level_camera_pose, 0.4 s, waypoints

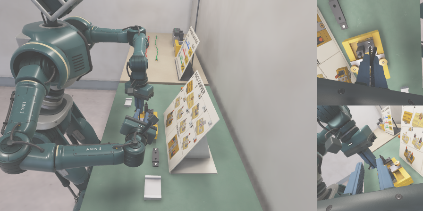R -39 472 696, 5 3 100, 93 37 -6, 24. L -57 536 826, 2 100 2, -87 0 49, 4. Base. Camera 705, 2 53 85, 100 -5 0
R490618424505503600593537494024 L486634457502600502413500549004 B500500500

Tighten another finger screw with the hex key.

L486634456502600502482499598000
